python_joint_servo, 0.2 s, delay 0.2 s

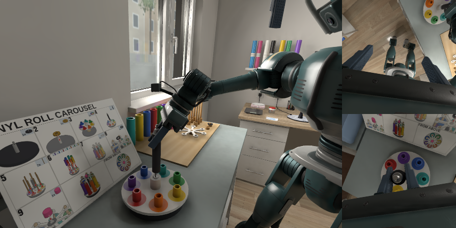R joints 71 27 -67 95 -139 93 -111, 588 -127 197, 56 -11 -82, -20 -98 0, 25. L joints 153 21 -121 80 -34 100 -132, 401 115 503, 0 0 -100, 0 -100 0, 110. Torso joints 429. Base. Camera 699 343 426, -31 -90 -29, -95 32 4
right.servo_j([1.235, 0.472, -1.172, 1.661, -2.432, 1.627, -1.939])
right.gripper.move(0.025)
left.servo_j([2.667, 0.361, -2.118, 1.397, -0.598, 1.745, -2.311])
left.gripper.move(0.110)
torso.move(0.429)
base.move(0.000, 0.000, 0.000)

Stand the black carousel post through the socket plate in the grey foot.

right.servo_j([1.195, 0.472, -1.170, 1.659, -2.467, 1.606, -1.938])
right.gripper.move(0.014)
left.servo_j([2.667, 0.361, -2.117, 1.396, -0.597, 1.746, -2.312])
